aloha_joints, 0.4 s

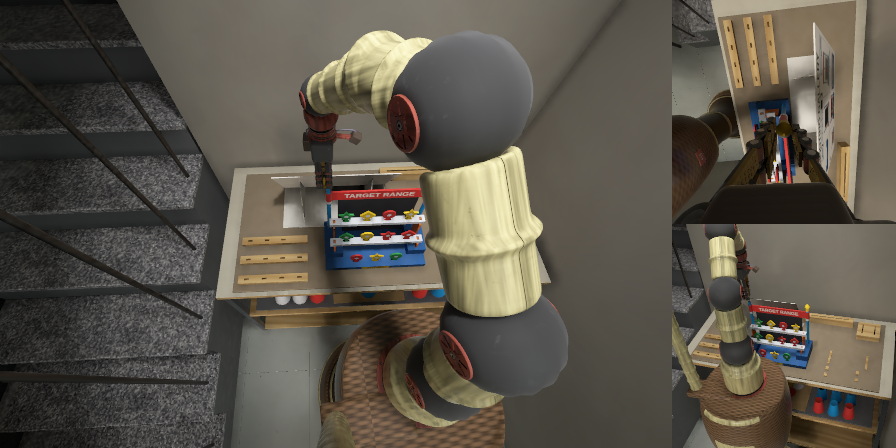R joints -15 8 30 91 0 50 -66, 565 144 352, 0 0 -100, 99 -15 0, 24. Torso joints 322. Base. Camera 43 185 1035, 48 -7 -88, -14 -99 0
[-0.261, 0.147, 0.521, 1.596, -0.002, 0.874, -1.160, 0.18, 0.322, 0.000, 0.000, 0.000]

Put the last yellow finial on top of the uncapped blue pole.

[-0.246, 0.139, 0.528, 1.608, -0.003, 0.864, -1.175, 0.15, 0.322, 0.000, 0.000, 0.000]
